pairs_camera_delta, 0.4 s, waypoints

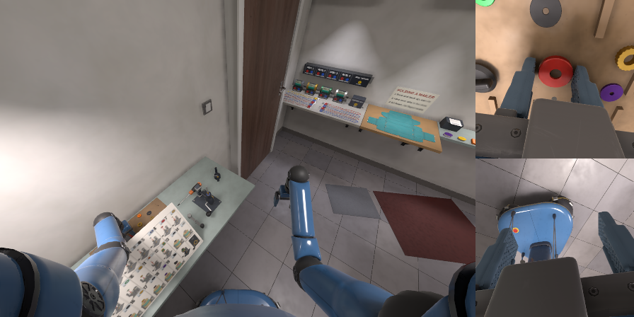R 235 218 798, 0 69 72, 100 2 -2, 94. L -587 429 887, 0 69 73, 66 -55 52, 43. Base. Camera 962, 0 -69 -72

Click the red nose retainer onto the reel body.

R: position x=+0 y=+0 z=+0 | L: position x=+0 y=+0 z=+0 grip=-14 | base forward=+0 left=+0 turn_left=+0.0
